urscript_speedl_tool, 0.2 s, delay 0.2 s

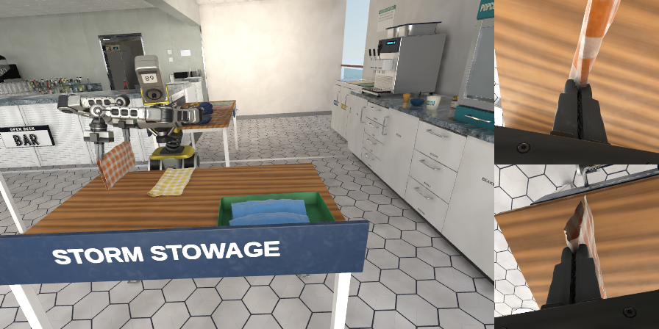R -683 376 1385, -11 99 0, 99 11 -1, 2. L -688 377 1105, -11 97 -21, 99 11 -2, 2. Base. Camera 1377, -2 38 93, 100 6 0

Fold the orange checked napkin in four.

speedl(in_tool([0.001, -0.054, 0.019, 0.57, -0.01, 0.00]), a=5) # right
rq_move(255) # right
speedl(in_tool([0.009, -0.051, 0.016, 0.60, -0.02, -0.12]), a=5) # left
rq_move(254) # left
set_base([0.000, 0.000, 0.00])
